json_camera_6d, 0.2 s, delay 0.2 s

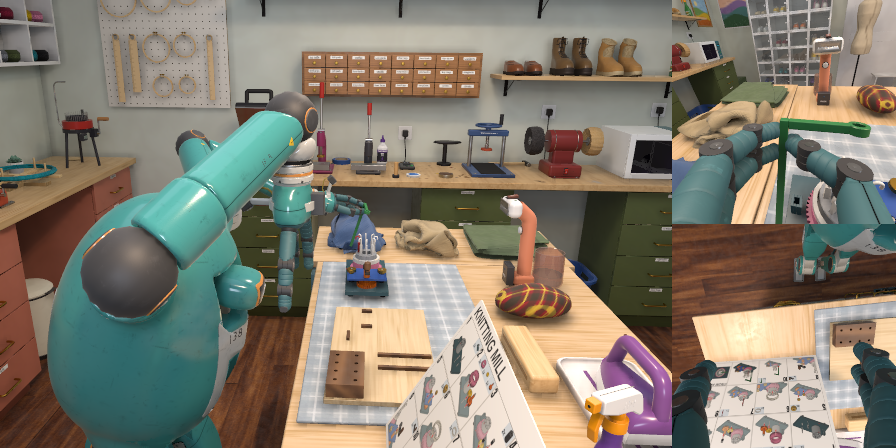R -62 81 803, -1 95 31, 9 -31 95, 126, tips 0 -75 146, 12 74 147, -12 74 147. L 77 -43 1657, 95 21 25, 15 41 -90, 1, tips 0 9 144, 12 -9 146, -12 -9 146. Base. Camera 1540, 1 -95 -30
{"right": {"position": [-0.062, 0.081, 0.803], "rotation": [-0.995, -0.034, 0.089, 0.095, -0.305, 0.948], "gripper": 0.126, "thumb": [0.000, -0.075, 0.146], "index": [0.012, 0.074, 0.147], "middle": [-0.012, 0.074, 0.147]}, "left": {"position": [0.077, -0.043, 1.657], "rotation": [0.290, -0.888, -0.357, 0.150, 0.410, -0.899], "gripper": 0.001, "thumb": [0.000, 0.009, 0.144], "index": [0.012, -0.009, 0.146], "middle": [-0.012, -0.009, 0.146]}, "base": [0.000, 0.000, 0.000]}

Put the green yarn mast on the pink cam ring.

{"right": {"position": [-0.062, 0.081, 0.803], "rotation": [-0.995, -0.034, 0.089, 0.095, -0.305, 0.948], "gripper": 0.126, "thumb": [0.000, -0.075, 0.146], "index": [0.012, 0.074, 0.147], "middle": [-0.012, 0.074, 0.147]}, "left": {"position": [0.086, -0.046, 1.656], "rotation": [0.107, -0.935, -0.339, 0.119, 0.350, -0.929], "gripper": 0.000, "thumb": [0.000, -0.031, 0.114], "index": [0.012, 0.027, 0.122], "middle": [-0.012, 0.027, 0.121]}, "base": [0.000, 0.000, 0.000]}
